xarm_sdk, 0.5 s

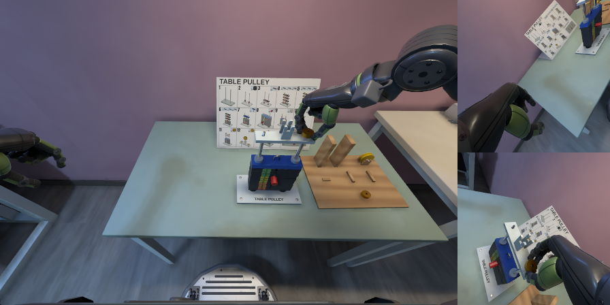R 423 -200 295, -1 0 -100, 80 60 -1, 19, tips 14 28 124, 24 63 126, 6 61 124, -10 40 63, -21 39 57. L 311 396 277, 0 -1 -100, -90 43 -1, 23, tips 15 -20 125, 15 -74 125, 6 -43 74, -10 -40 66, -21 -39 60. Base. Head 0 49. Camera 98 0 583, 66 0 -75, 0 -100 0
right.set_servo_cartesian([423.4, -199.8, 295.1, -179.7, -0.2, 126.5])
right.set_gripper_position(172)
right.move_thumb(13.8, 27.8, 124.0)
right.move_index(23.9, 62.9, 125.7)
right.move_middle(5.8, 61.5, 124.4)
right.move_ring(-9.7, 40.3, 62.9)
right.move_little(-21.0, 39.4, 56.5)
left.set_servo_cartesian([310.7, 396.0, 276.6, -179.6, -0.5, -115.2])
left.set_gripper_position(205)
left.move_thumb(14.7, -20.3, 124.6)
left.move_index(15.0, -73.6, 125.3)
left.move_middle(6.5, -43.3, 74.1)
left.move_ring(-9.7, -40.2, 66.0)
left.move_little(-21.5, -38.7, 59.6)
base.move(0.0, 0.0, 0.0)
head.move(0.1, 48.6)

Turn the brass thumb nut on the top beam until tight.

right.set_servo_cartesian([423.7, -199.6, 295.1, -179.8, -0.2, 111.7])
right.set_gripper_position(37)
right.move_thumb(19.3, 51.1, 117.0)
right.move_index(22.1, 50.4, 121.9)
right.move_middle(5.8, 52.3, 121.0)
right.move_ring(-9.7, 40.3, 59.1)
right.move_little(-20.7, 40.1, 52.6)
left.set_servo_cartesian([310.7, 396.6, 276.4, -179.6, -0.5, -115.2])
left.set_gripper_position(203)
left.move_thumb(14.7, -20.4, 124.6)
left.move_index(14.8, -74.1, 125.2)
left.move_middle(6.5, -43.4, 74.3)
left.move_ring(-9.8, -40.2, 65.4)
left.move_little(-21.3, -38.7, 59.6)
